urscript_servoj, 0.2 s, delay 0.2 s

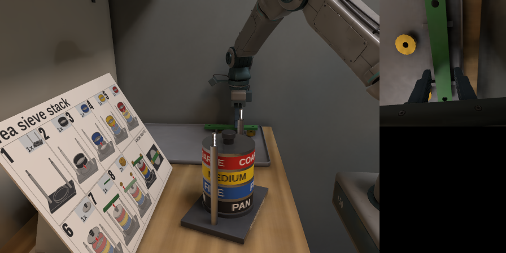R joints 45 45 -16 86 15 51 -66, 392 -481 38, 0 0 -100, 1 -100 0, 36. Torso joints 477. Base. Camera 406 553 397, 14 -93 -34, -99 -14 -3
servoj([0.7801, 0.7832, -0.2841, 1.4990, 0.2539, 0.8926, -1.1506])
rq_move(172)
set_torso([0.477])
set_base([0.000, 0.000, 0.0000])

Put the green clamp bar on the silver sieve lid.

servoj([0.7845, 0.8041, -0.2771, 1.5047, 0.2588, 0.8658, -1.1550])
